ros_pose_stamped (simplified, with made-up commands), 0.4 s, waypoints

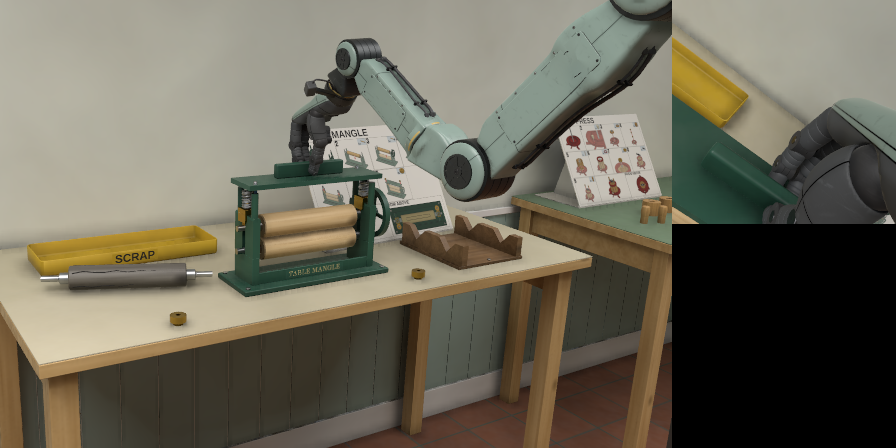R 604 -474 239, 1 -1 -100, 65 -76 2, 10, tips 20 41 148, 31 70 149, 8 70 149, -14 52 68. Base. Camera 368 1101 558, 11 -96 -27, -99 -12 5
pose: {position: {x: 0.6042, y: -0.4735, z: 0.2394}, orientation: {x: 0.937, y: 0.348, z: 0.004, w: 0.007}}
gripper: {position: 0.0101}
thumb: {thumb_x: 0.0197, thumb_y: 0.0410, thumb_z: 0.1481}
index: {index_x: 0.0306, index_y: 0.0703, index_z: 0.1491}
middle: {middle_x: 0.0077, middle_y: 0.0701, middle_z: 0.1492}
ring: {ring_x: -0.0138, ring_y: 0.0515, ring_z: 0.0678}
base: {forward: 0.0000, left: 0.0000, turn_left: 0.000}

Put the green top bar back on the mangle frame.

pose: {position: {x: 0.6037, y: -0.4731, z: 0.2362}, orientation: {x: 0.937, y: 0.348, z: 0.009, w: 0.008}}
gripper: {position: 0.0000}
thumb: {thumb_x: 0.0226, thumb_y: 0.0692, thumb_z: 0.1366}
index: {index_x: 0.0285, index_y: 0.0578, index_z: 0.1447}
middle: {middle_x: 0.0069, middle_y: 0.0569, middle_z: 0.1429}
ring: {ring_x: -0.0138, ring_y: 0.0507, ring_z: 0.0683}
base: {forward: 0.0001, left: 0.0000, turn_left: 0.000}
